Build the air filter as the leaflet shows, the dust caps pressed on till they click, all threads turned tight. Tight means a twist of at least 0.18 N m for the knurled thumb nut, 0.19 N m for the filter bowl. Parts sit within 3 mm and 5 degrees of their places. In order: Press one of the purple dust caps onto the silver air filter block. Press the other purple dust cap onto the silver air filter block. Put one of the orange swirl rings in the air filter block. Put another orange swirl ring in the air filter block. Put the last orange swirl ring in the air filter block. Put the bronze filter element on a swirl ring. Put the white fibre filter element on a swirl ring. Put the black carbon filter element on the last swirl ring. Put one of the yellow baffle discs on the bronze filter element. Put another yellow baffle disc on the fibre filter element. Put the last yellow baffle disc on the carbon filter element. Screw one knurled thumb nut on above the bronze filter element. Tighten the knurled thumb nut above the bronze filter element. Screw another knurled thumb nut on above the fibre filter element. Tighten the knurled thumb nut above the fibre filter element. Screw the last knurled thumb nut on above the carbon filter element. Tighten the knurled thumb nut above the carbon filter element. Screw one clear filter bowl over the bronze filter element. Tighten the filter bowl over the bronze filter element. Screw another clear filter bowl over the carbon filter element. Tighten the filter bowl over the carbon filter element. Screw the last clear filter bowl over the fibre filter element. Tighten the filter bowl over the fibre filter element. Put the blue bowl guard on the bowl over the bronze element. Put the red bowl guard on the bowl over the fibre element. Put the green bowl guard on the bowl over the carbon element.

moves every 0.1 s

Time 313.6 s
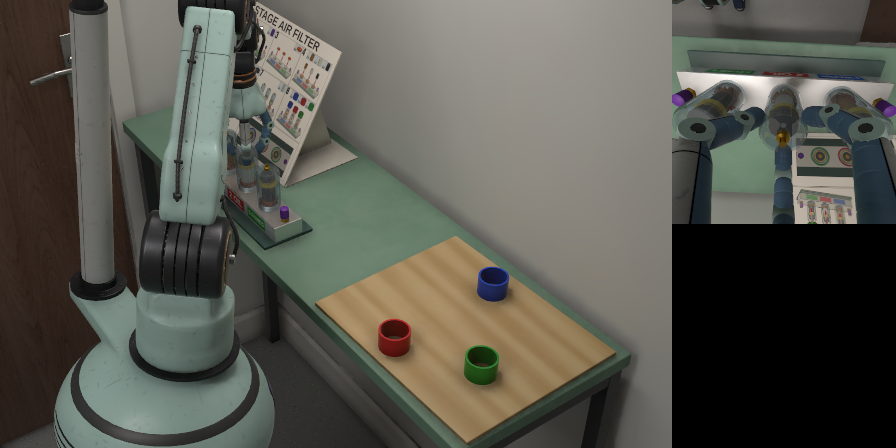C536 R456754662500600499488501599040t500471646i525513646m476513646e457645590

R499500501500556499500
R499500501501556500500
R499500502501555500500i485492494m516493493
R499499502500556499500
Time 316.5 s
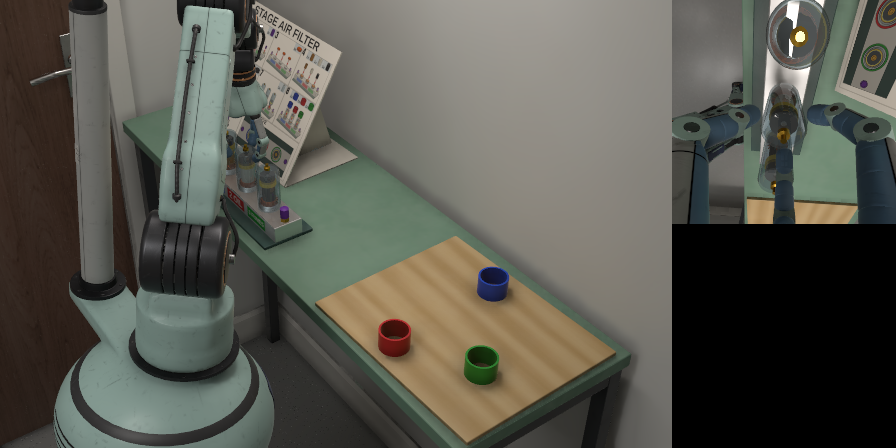C536 R456753662500600500595500531050t500467646i529517647m472517647e457644589

R500501500500442500500
R500500500500441500500
R500500500499443501500
R500500500499442501500
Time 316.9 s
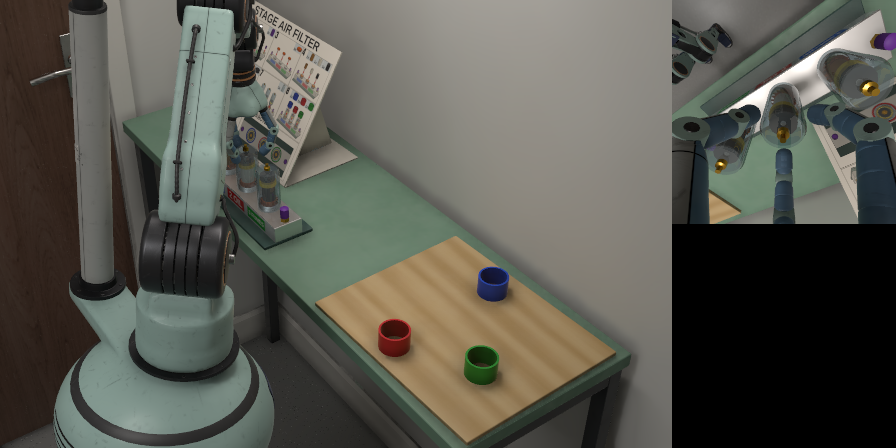C536 R456753662500600500538500593051t500467646i529517647m471517647e457644589

R500500500500442500500
R500500500500442500500
R500500500500443501500
R500500500500442501500
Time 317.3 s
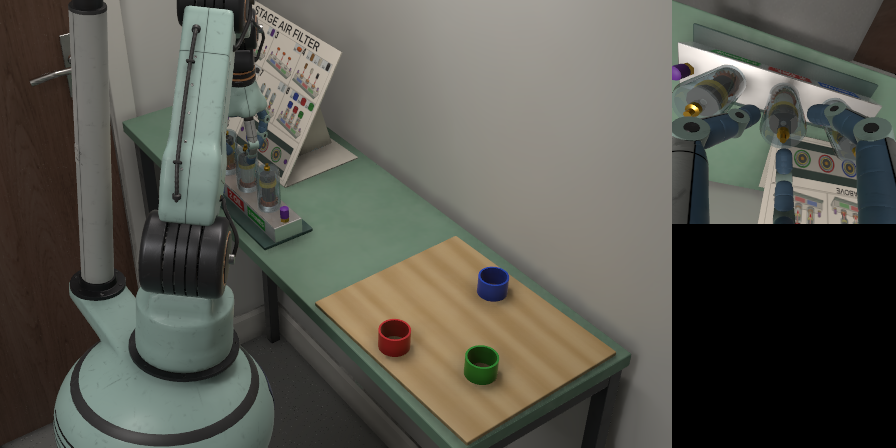C536 R456753662500600500454500589051t500467646i529517647m471517647e457644589

R500500500500442500500
R500500500500442500500
R500500500500442500500
R500500500500442500500
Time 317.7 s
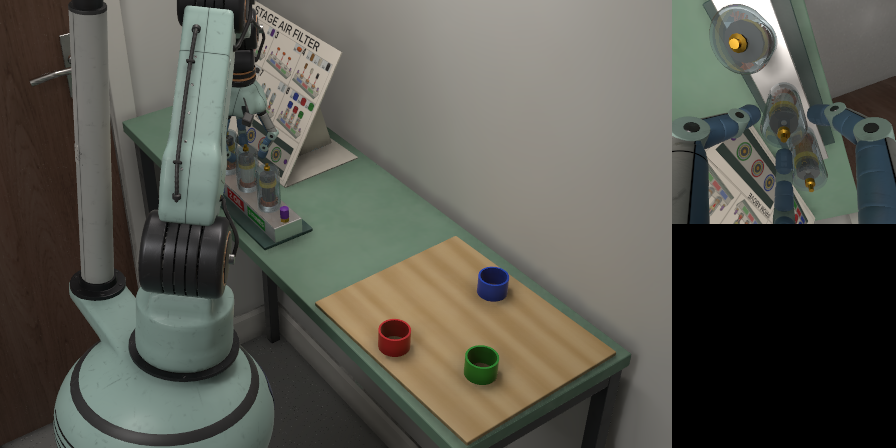C536 R456753662500600500402500521051t500467646i529517647m471517647e457644589

R500500500499442500500
R500500500499442501500
R500500500500442501500
R500500500500443501500
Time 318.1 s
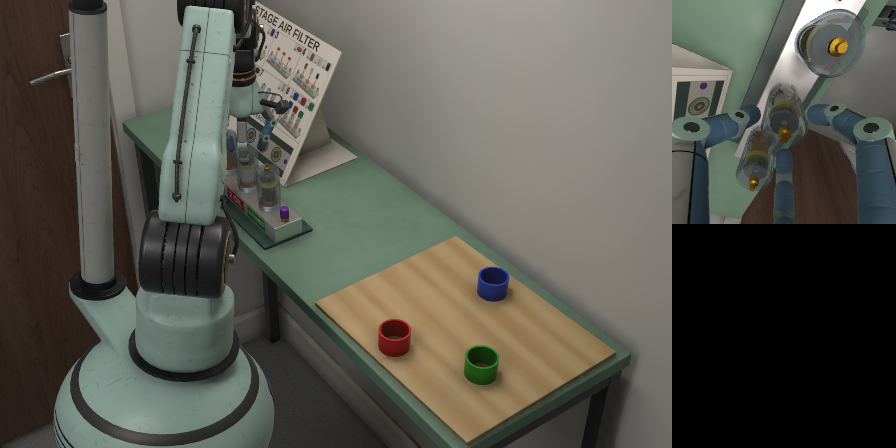C536 R456753662500600500420500440051t500467646i529517647m471517647e457644589

R500502500500441500500
R500504500500446500500
R500502500500466500500
hold
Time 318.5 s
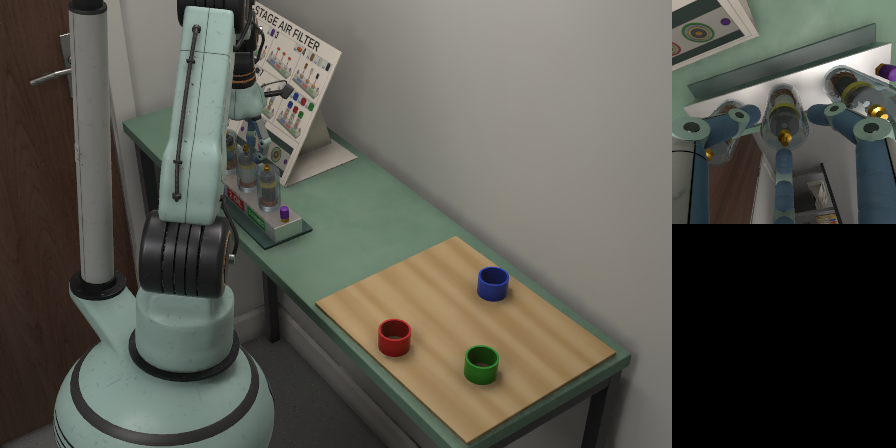C536 R456754662501600500481500402051t500467646i529517647m471517647e457644590

hold
hold
Rt500504500i496497500m504497500
hold
Rt500504500i495497500m504498500
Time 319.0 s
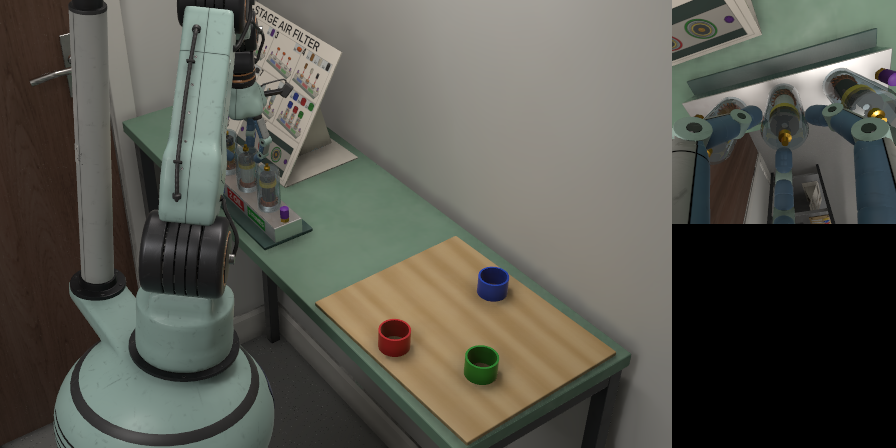C536 R456754662501600500482500402045t500470646i527515647m473515647e457644589

Rt500504500i499500500m505498500
Rt500504500m501500500
Rt500504499i493496498m506497498
Rt500508497i486492495m512493495
Rt500512495i481489491m518490492
R500500500500503500500i482490492
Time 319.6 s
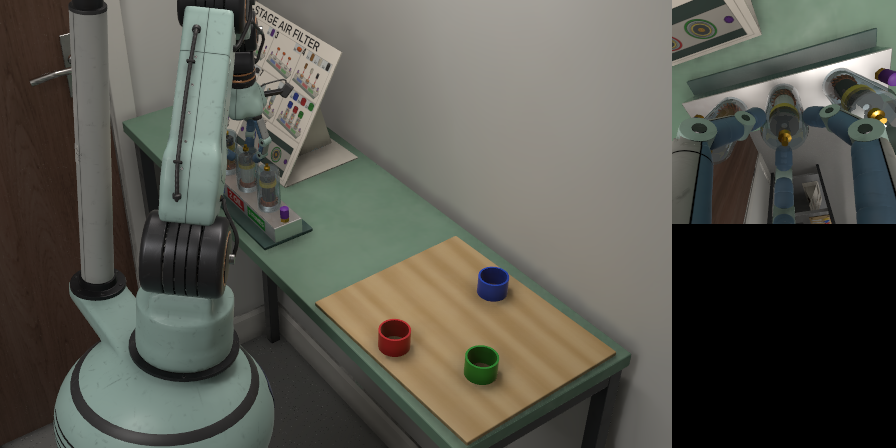C536 R456754662501600500481500402040t500473646i525514647m476514646e457644589

R500500500500523500500
R500500500500544500500m516491493
R500500500500553500500
R500500500500555499500
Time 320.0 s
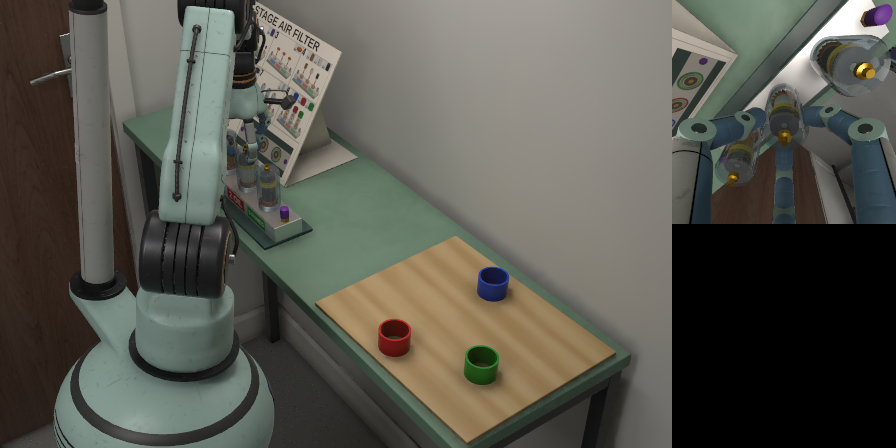C536 R456754662500600500427500432040t500472646i525514647m476514646e458644589

R500500500500556499500
R500500500500556499500
R500500500500556500500
R500500500501556500500
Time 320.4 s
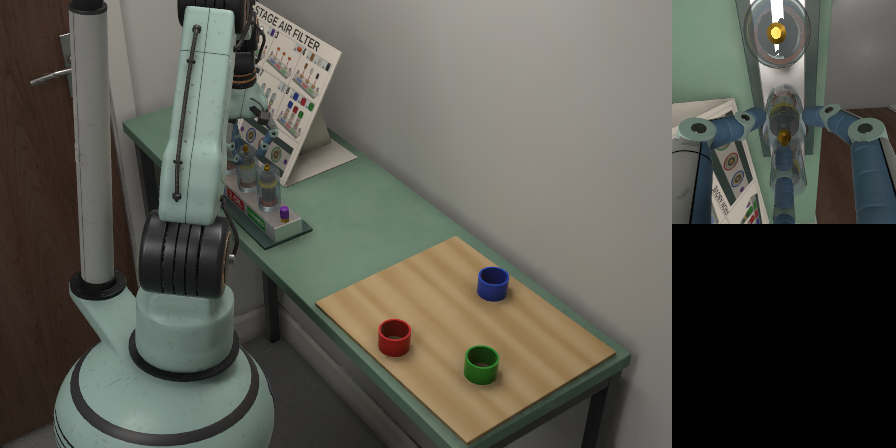C536 R456754662500600500400500499040t500472646i525514647m476514646e457644590

R500500500500556499500
R500500500500555499500
R500500500500555500500
R500500500500556500500
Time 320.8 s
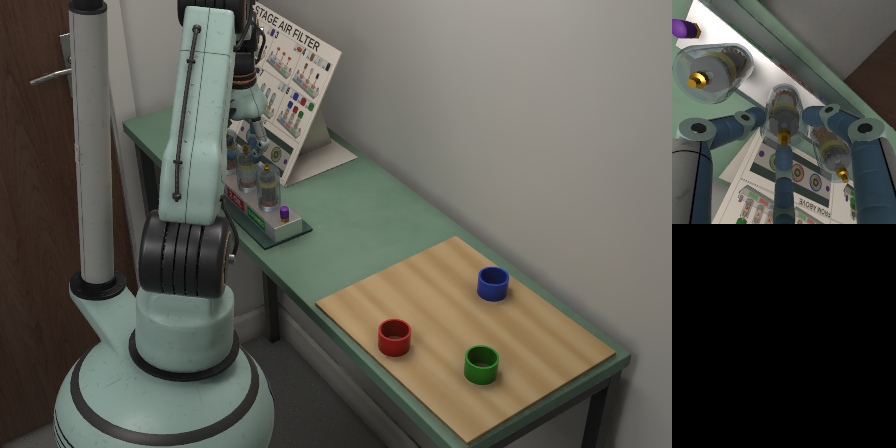C536 R456754662500600500440500580040t500472646i525514646m476514646e458644589

R500500500500556499500
R500500500500556499500
R500500500500557499500
R500500501500556500500
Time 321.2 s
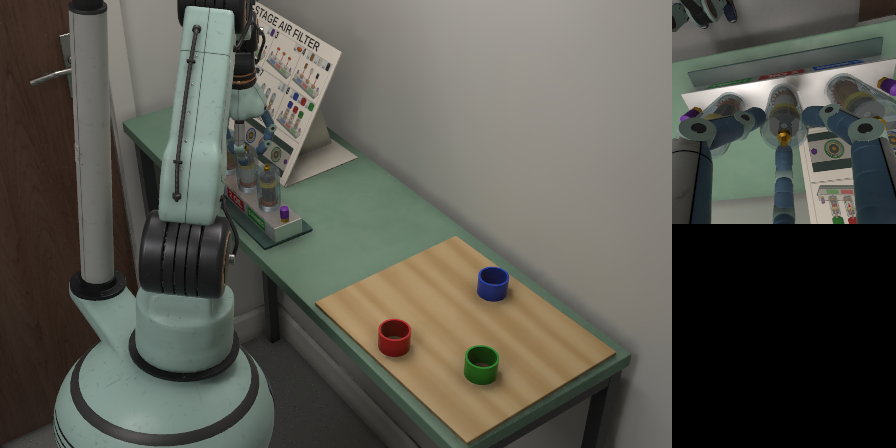C536 R456754662500600500510500600040t500472646i525514646m476514646e457644590

R500500501500555500500
R500500500500555499500
R500500500500555499500
R500500500500556499500t500513495i483492493m515491493
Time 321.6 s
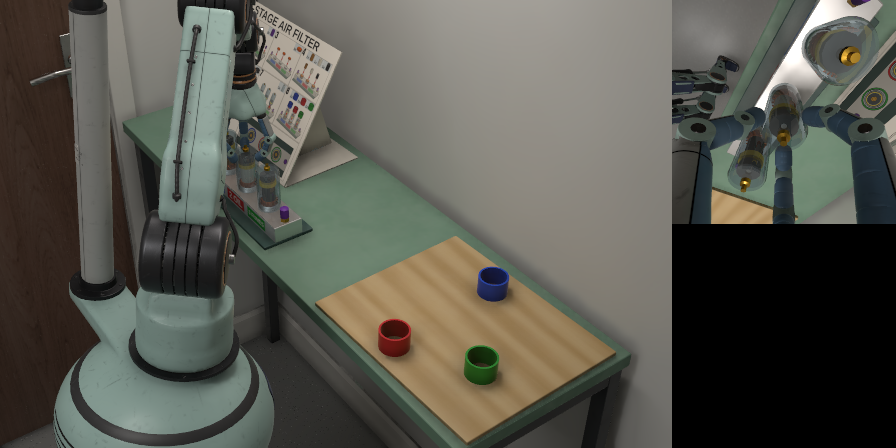C536 R456754662500600500580500560040t500472646i525513646m476514646e458644590

R500500501500556499500
R500500501500556499500
R500500500501556499500
R500500500501556499500
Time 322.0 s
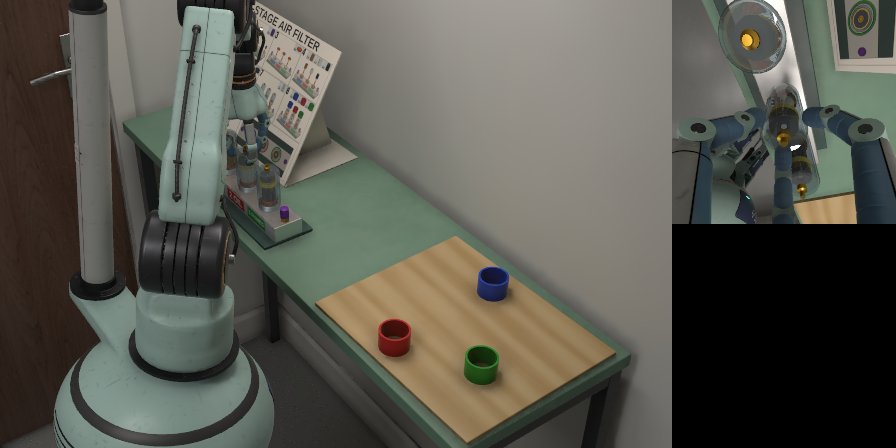C536 R456755662500600500596500471040t500472646i524514646m475513646e457644589

R500500500500556500500
R500500500500556500500
R500500500500555499500
R500500500500552499500
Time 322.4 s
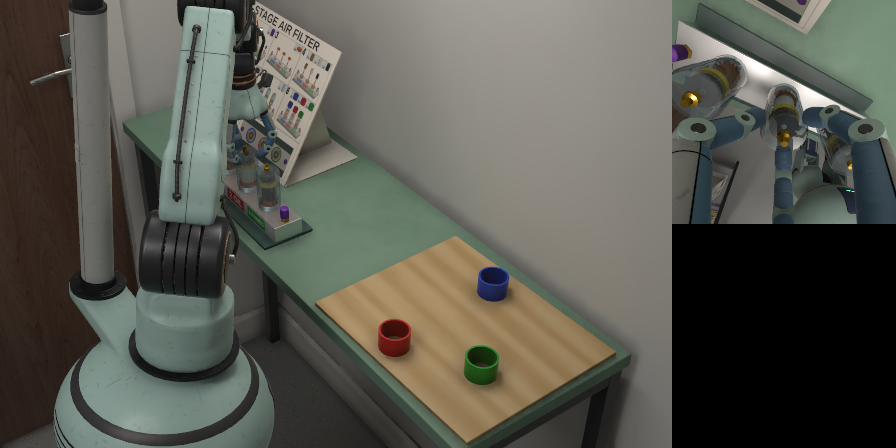C536 R456755662501600500543500410040t500472646i524514646m475513646e457644589

R500500500500534500500
hold
Ri484490493m516491493
hold
Rt500509496i488492495m512493495
Rt500503499i496498499m504498499
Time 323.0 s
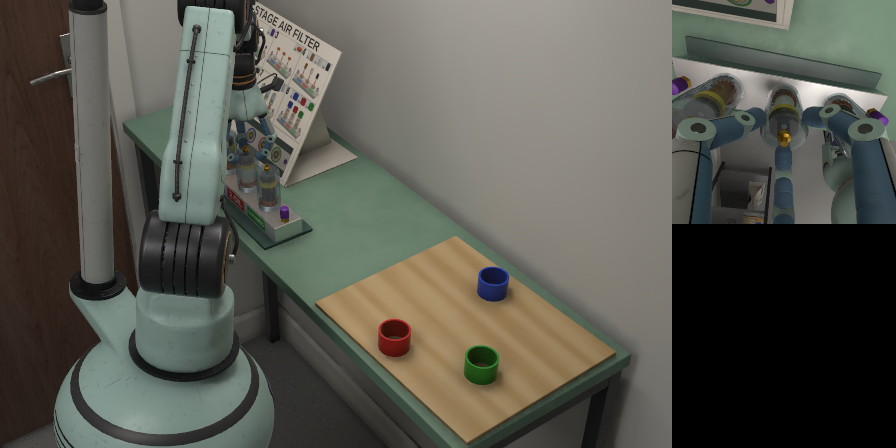C536 R456755662500600500525500403040t500472646i525514646m475513646e458644589

R500499500500498500500t500499500i501501500m499501500
R500498501500490500500t500497500i502502500m497502500
R500498500500479500500t500497500i503502500m497502500
R500498500500463500500
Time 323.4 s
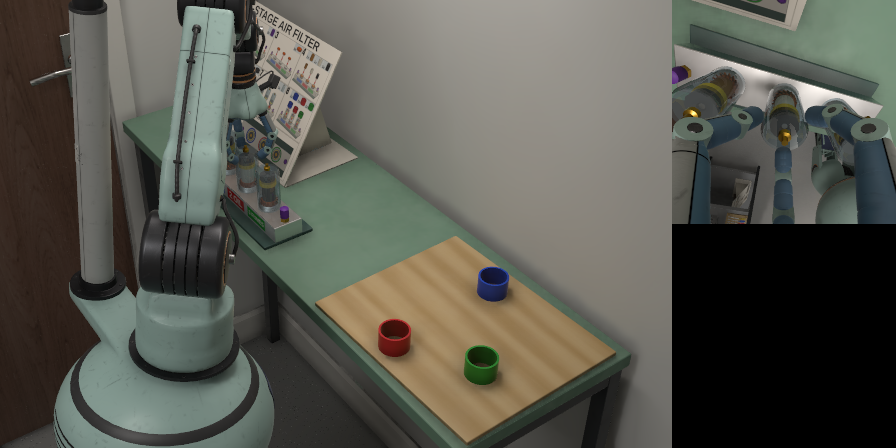C536 R456754662500600500540500408046t500469646i527516647m472515646e457644589

R500498500500450501500
R500499500499444501500t500499500
R500500500500443500500t500499500i501500500m499501500
R500500500500443500500t500499500
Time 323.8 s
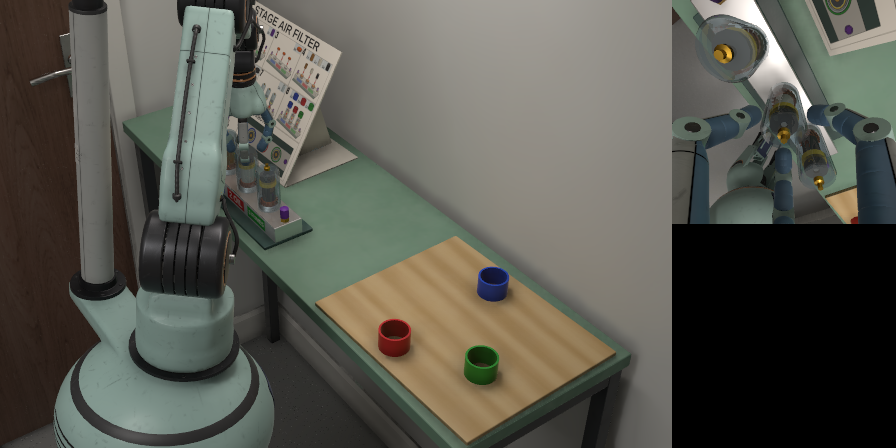C536 R456754662500600500594500465049t500468646i528517647m471516647e457644589

R500500500500444501500
R500502500500443501500t500499500
R500503500500447500500
R500503500500466500500
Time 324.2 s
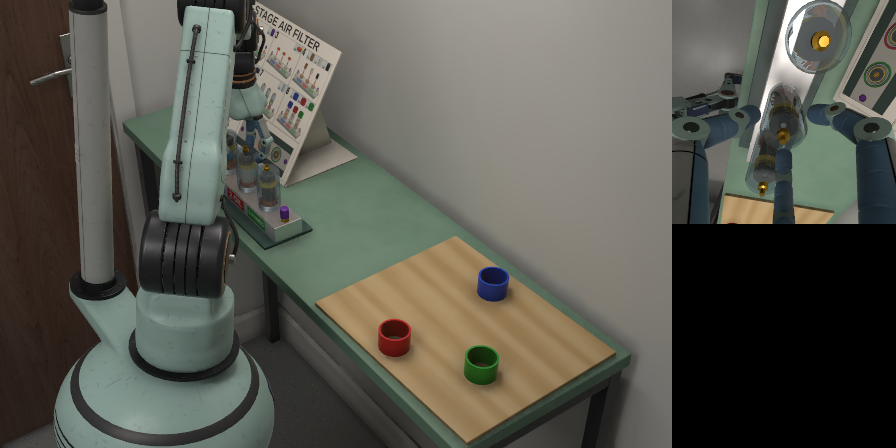C536 R456754662500600500593500537051t500467646i529516647m471517647e457644589

R500501500499488500500
hold
R500500500500500500500
hold
Rt500504500i495498500m504498500
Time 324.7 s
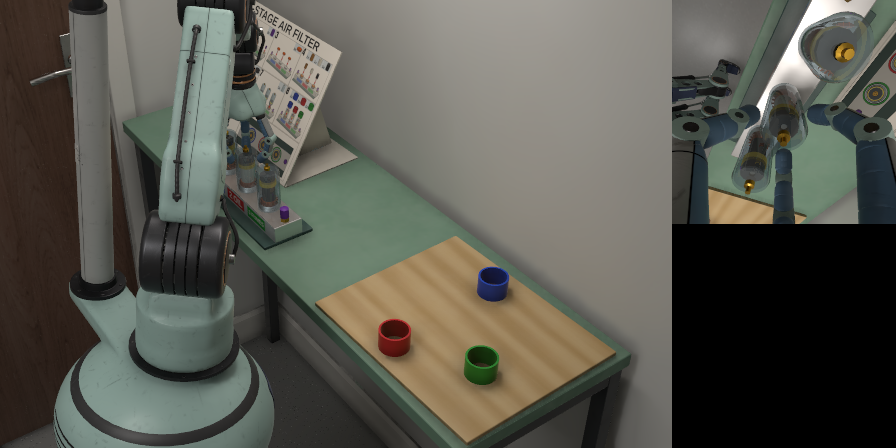C536 R456755662500600500583500555051t500467646i529516647m471517647e457644590

hold
Ri496498500m504498500
Rt500504501i496497500m504498500
Rt500499500i499499499m501500499
Rt500506498i491494497m509495497
Rt500513495i483490492m517490493
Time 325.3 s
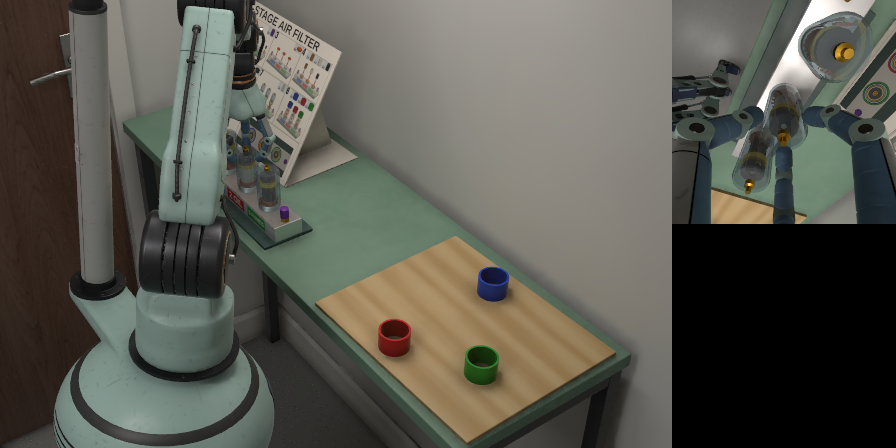C536 R456755662500600500584500555041t500471646i524514647m475514646e457644590

Rt500517493i478487489m522487490
R500500500500504500500
R500499500500521500500
R500499500500539500500m520488490
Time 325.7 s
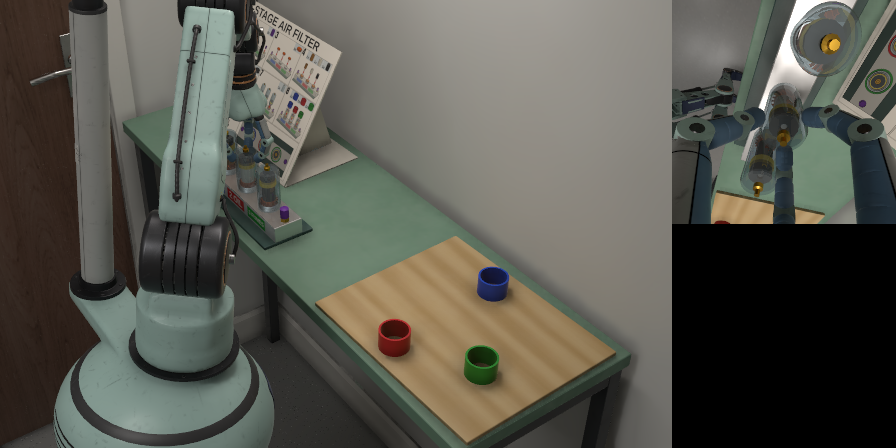C536 R456755662500600500593500536040t500472646i524513646m476514646e457644590

R500500500500549500500
R500499500500551499500
R500499500500550499500
R500499501501550499500i477490489m518486490
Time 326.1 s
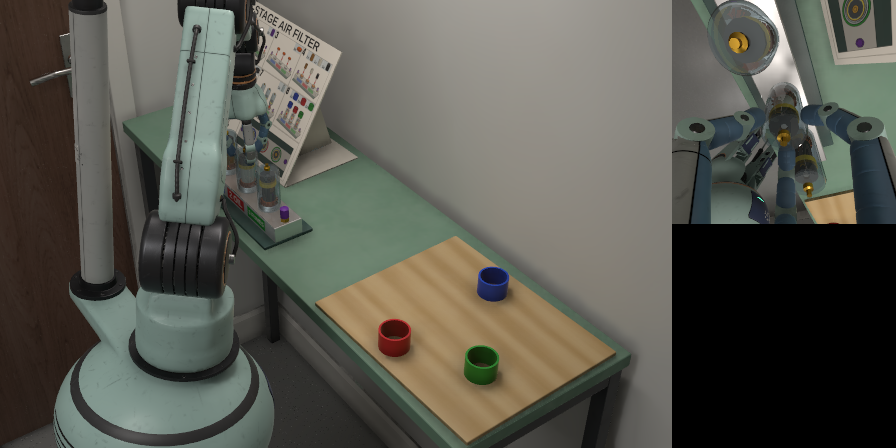C536 R456755662500600499596500472039t500472646i525511646m478516646e458645590

R500499501501551499500
R500499501500548500500i475494489m516482490
R500499501500530500500i474496489m514480490
R500499500500511500500i473501490m511474490
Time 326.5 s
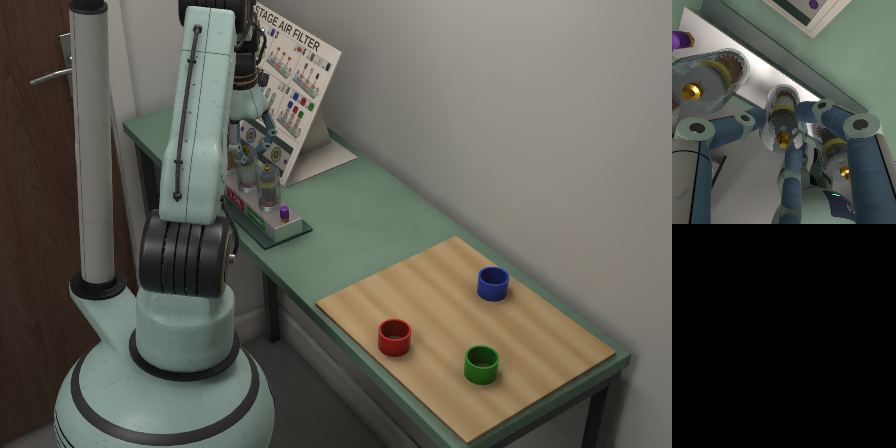C536 R457755662500600500562500421039t500473645i526505645m482522645e458645590

Ri474505491m510471490
Ri473507491m509469490
Rt500511496i479503493m509477493
Rt500504499i494500499m504494499
Rt500499500i501500500m500501500
Rt500497500i503502500m498501500
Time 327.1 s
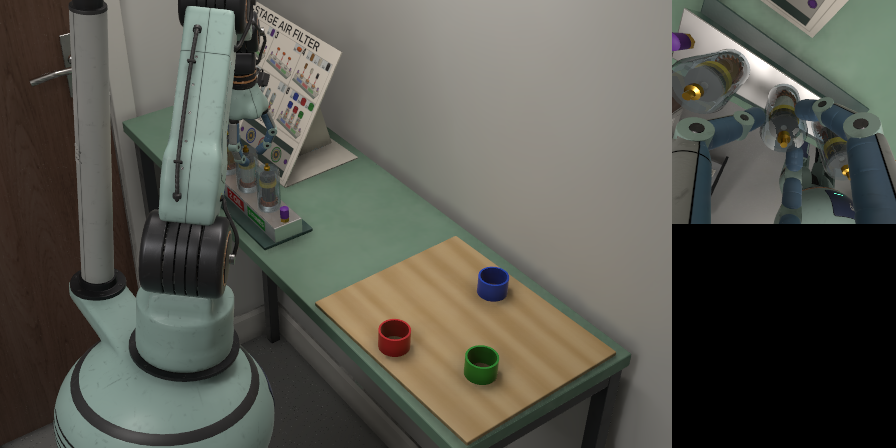C536 R456755662500600500561500421041t500472646i527504646m481524646e458644590

Rt500495500i503503500m495501500
Rt500489500i509510500m487500500
Rt500492501i507514501m487498501
Ri504511501m491497501
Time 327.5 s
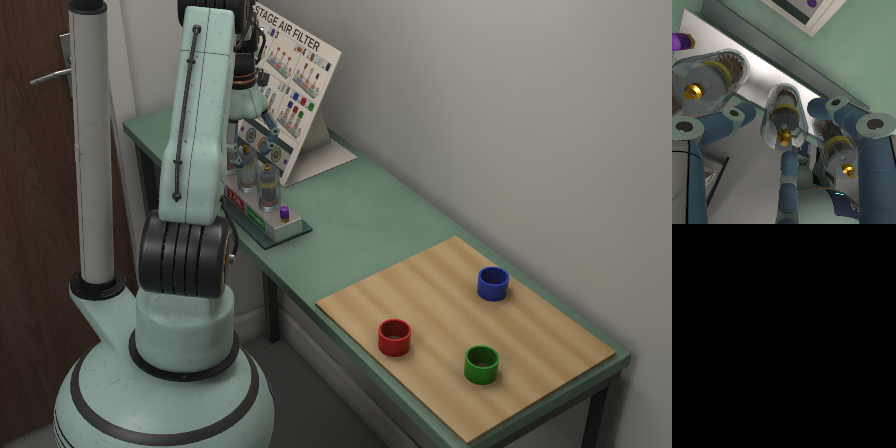C536 R456754662500600500560500420060t500462646i535515646m469523646e458644590

Ri500506500m496497500
Ri499502500m498498500
hold
Rm499499500
R500498500
R500492500
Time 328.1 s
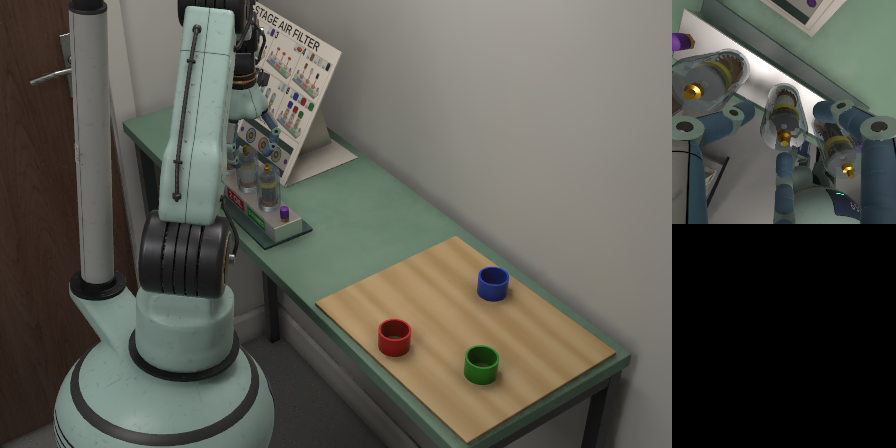C536 R456754662500600500560500420062t500461647i534519646m466520647e458644589

R501486500500499500500
R505480497500495500500
R511477493500492500500
R524481484500488500500
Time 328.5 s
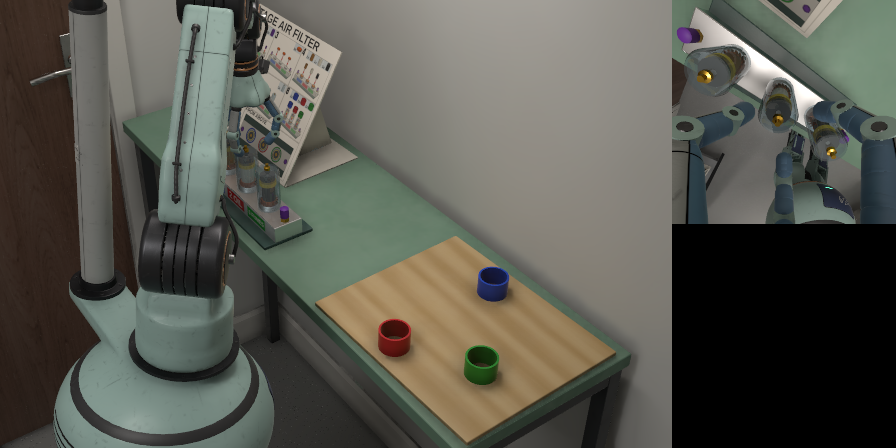C536 R459746661500600500565500424062t500461647i534519646m466520647e458641585

R536488476500483500500
R543495472500479500500
R546498471499477500500
R546500471499475500500
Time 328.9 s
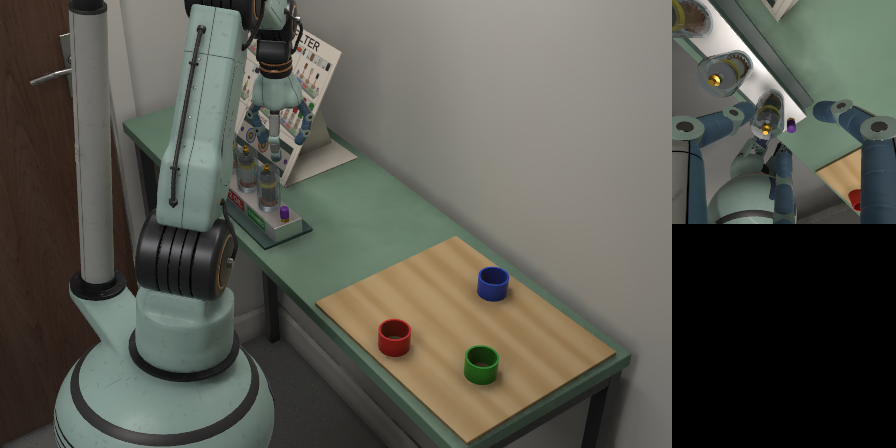C536 R476743649500600500584500446062t500461647i534519646m466520647e464636575

R546500471499473500500
R546500470500471500500
R546500470500470500500
R546499470500468499500
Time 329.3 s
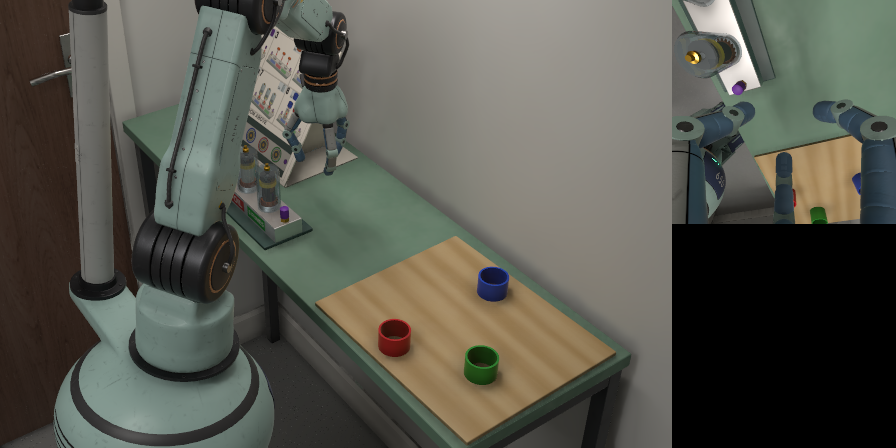C536 R496743637499600501599501486062t500461647i534519646m466520647e470634568

R546500471500467499500
R546500470499467500500
R546500471499467500500
R547500471500466499500
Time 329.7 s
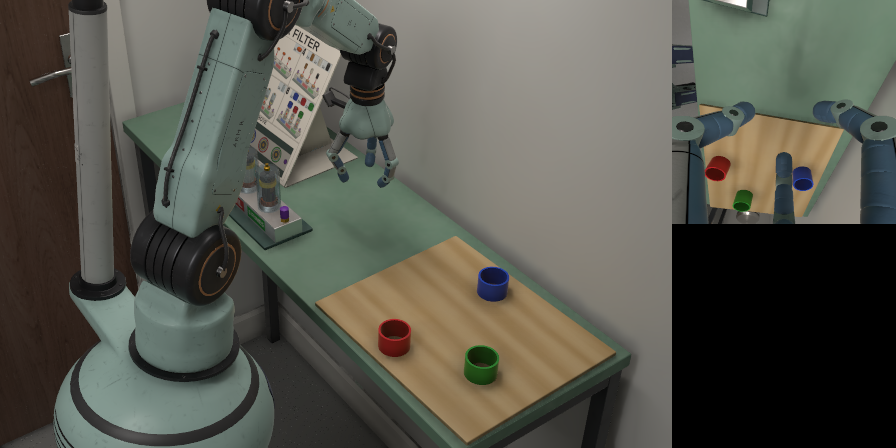C536 R516743624499600500594501534062t500461647i534519646m466520647e475634563

R547500470500467499500
R546501470500468500500
R546503471500468500500
R546506472499469499500
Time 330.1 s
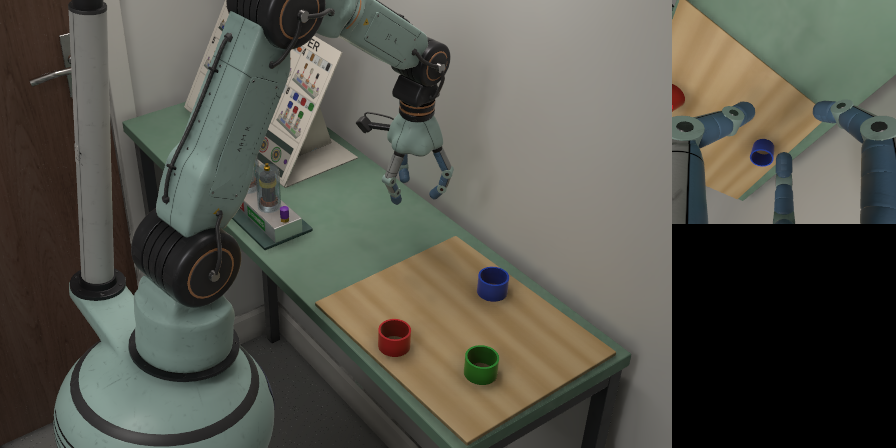C536 R537743611499600501567500574062t500461647i534519646m466520647e482635561

R546508471499470499500
R545511471500471499500
R544515472500473499500
R542521474500476499500
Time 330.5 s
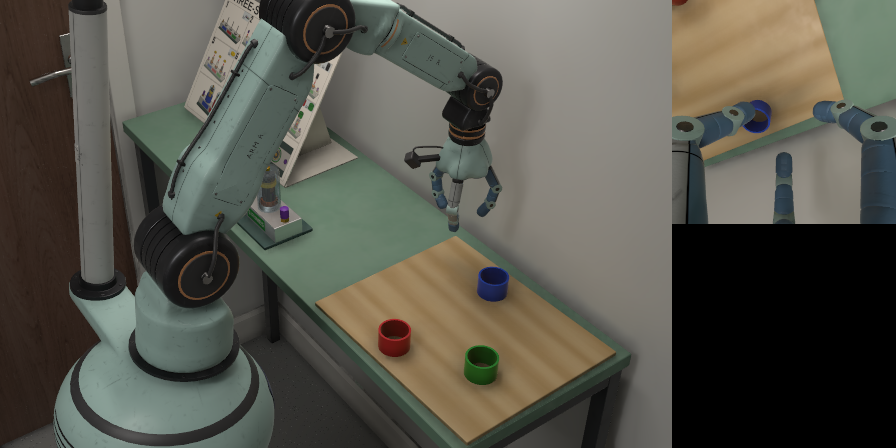C536 R556748598500600500530500596062t500461647i534519646m466520647e493640559

R538528477500478499500
R529534482500481499500
R519536488500485500500
R510530494500490500500
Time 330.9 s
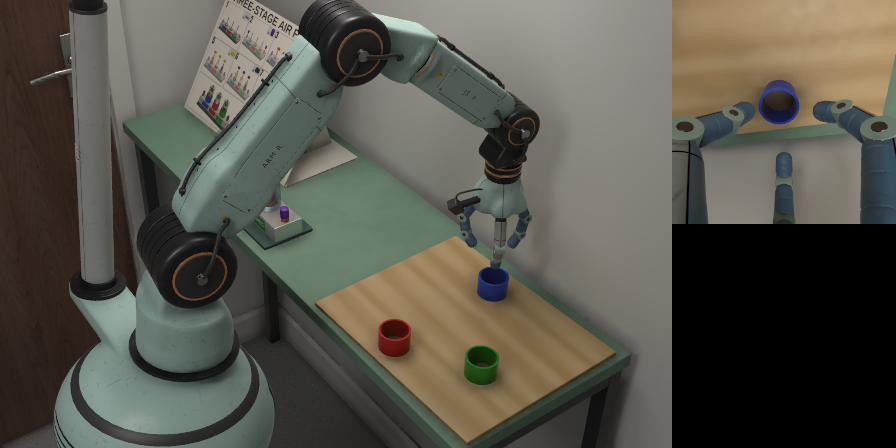C536 R570762590499600500502500600062t500461647i534519646m466520647e505649560

R504520498500494499500
R500510500
hold
hold
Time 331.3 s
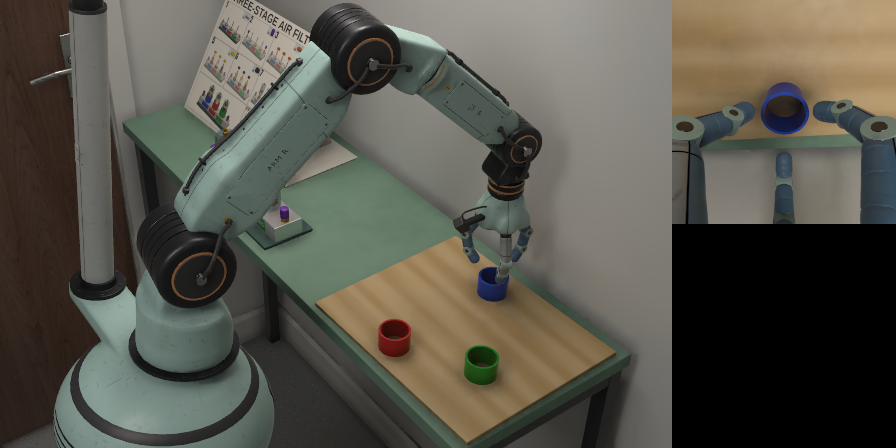C536 R571767589500600500496500600062t500461647i534519646m466520647e507652561

hold
R499504500
R498509500
R499515500
